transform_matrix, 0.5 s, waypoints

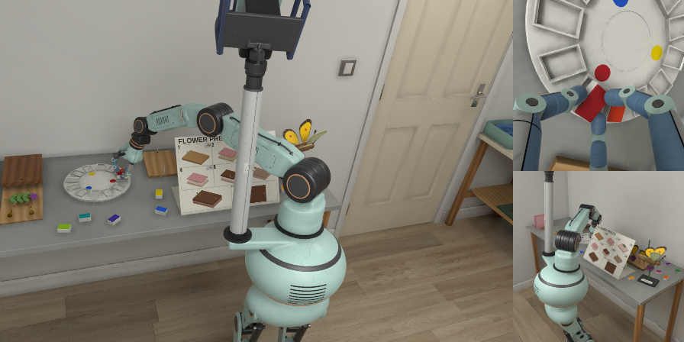R 465 617 57, 9 41 -91, 94 26 21, 25, tips 0 -23 146, 14 8 144, -20 12 146. Base. Camera -1130 420 1113, 82 -19 -54, -15 -98 12
matrix: -0.319 0.944 0.091 0.465 0.875 0.256 0.410 0.617 0.363 0.210 -0.908 0.057; gripper: 0.025; thumb: 0.000 -0.023 0.146; index: 0.014 0.008 0.144; middle: -0.020 0.012 0.146
base: 0.000 0.000 0.000

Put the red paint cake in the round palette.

matrix: -0.332 0.938 0.099 0.464 0.856 0.256 0.449 0.618 0.396 0.234 -0.888 0.042; gripper: 0.010; thumb: 0.000 -0.018 0.144; middle: -0.015 0.006 0.144
